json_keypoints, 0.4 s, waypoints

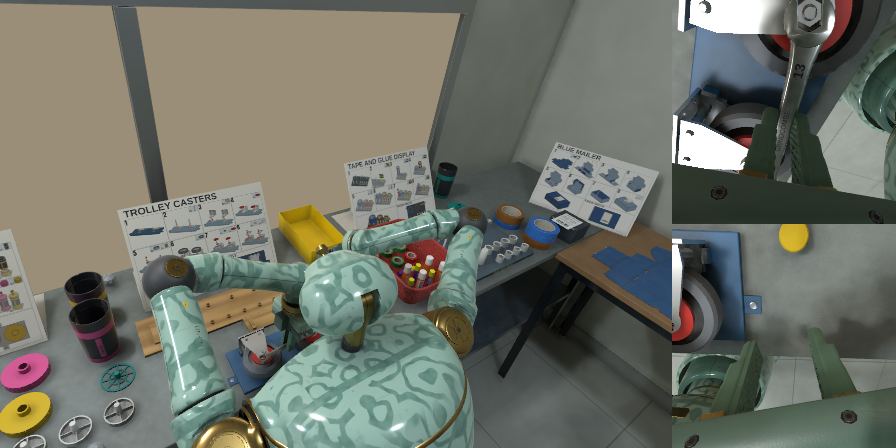R 389 -214 115, 0 0 -100, 25 -97 0, 40. L 380 -16 77, -3 13 -99, -99 -12 1, 13. Base. Camera -184 315 926, 64 -50 -58, -55 -83 10
{"right": {"points": [389.0, -213.8, 234.9, 381.9, -184.8, 114.9, 396.9, -242.6, 114.9]}, "left": {"points": [383.9, -31.6, 196.4, 364.1, -18.3, 77.7, 396.4, -14.2, 77.2]}, "base": [0.0, 0.0, 0.000]}

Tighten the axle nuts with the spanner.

{"right": {"points": [389.2, -213.7, 234.9, 382.1, -184.7, 114.9, 397.0, -242.5, 114.9]}, "left": {"points": [385.1, -31.7, 196.8, 373.0, -17.3, 77.8, 393.1, -15.4, 77.7]}, "base": [0.1, -0.2, 0.000]}
